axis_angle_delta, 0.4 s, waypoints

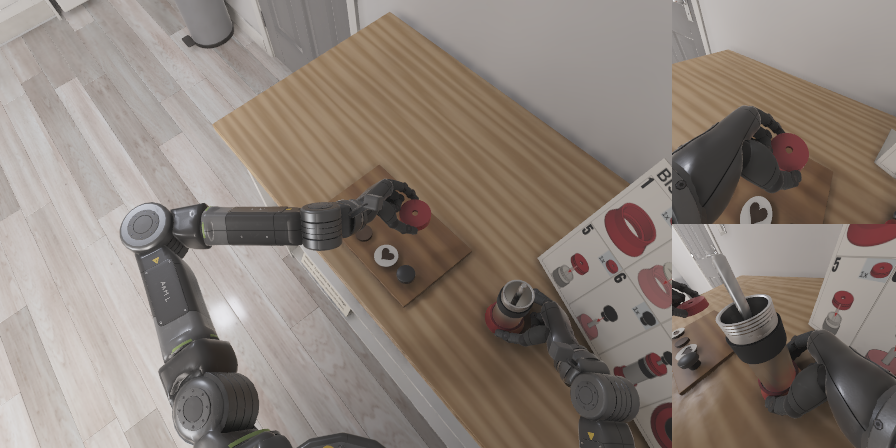R 555 126 882, -38 66 -64, 86 51 1, 58, tips 16 9 124, 24 80 126, 7 85 125, -10 43 56, -22 41 51. L 511 374 969, 55 -44 -71, -63 -78 0, 36, tips 15 -12 125, 15 -82 125, 6 -44 64, -10 -41 58, -22 -41 52. Base. Camera 224 -10 1804, 16 47 -87, 84 -52 -13

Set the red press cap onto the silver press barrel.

right position: 0.0 0.0 -0.1; rotation: -0.55 0.83 -0.13 0.3; gripper: 4.2; thumb: 0.2 2.2 -0.3; index: -0.1 -1.0 -0.1; middle: 0.0 -1.1 -0.2; ring: 0.0 0.0 0.0; little: 0.1 0.0 0.0
left position: 1.5 -9.6 4.3; rotation: -0.01 -0.01 1.00 6.5; gripper: 2.1; thumb: 0.1 -2.2 -0.3; index: 0.2 2.0 -0.3; middle: 0.0 -0.1 -0.2; ring: -0.1 -0.1 -0.1; little: 0.0 0.0 0.0
